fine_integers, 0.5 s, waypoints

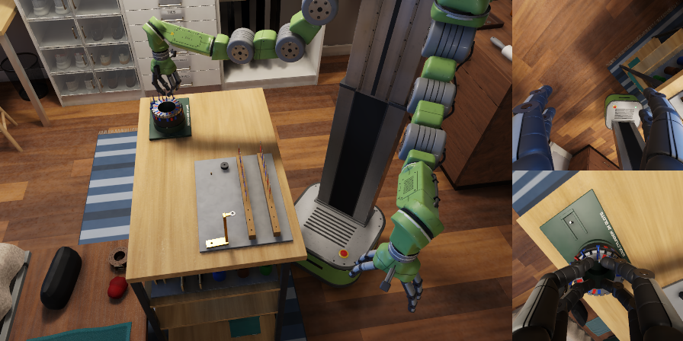R 332 -679 973, 2 3 -100, -25 97 2, 9, tips 18 -12 146, 18 13 146, -18 11 146, -18 -11 146. L 655 346 1038, 0 0 -100, 0 -100 0, 126, tips 18 74 147, 18 -74 147, -18 -74 147, -18 74 147. Base. Camera 1185 342 1908, -55 -39 -74, -57 82 0
33158,-67918,97326,-3924,30978,402,898,1849,-1216,14617,1842,1281,14636,-1842,1115,14566,-1842,-1137,14566,65488,34630,103785,-31416,0,0,12610,1842,7400,14657,1842,-7408,14653,-1842,-7408,14653,-1842,7408,14653,0,0,0

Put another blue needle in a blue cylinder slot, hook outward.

36302,-60297,99653,-4500,30937,383,1430,1849,-1432,14663,1842,1469,14610,-1842,1412,14611,-1842,-1525,14683,65486,34621,103797,-31428,0,4,12610,1842,7402,14656,1842,-7410,14652,-1842,-7410,14652,-1842,7410,14652,4,-6,1
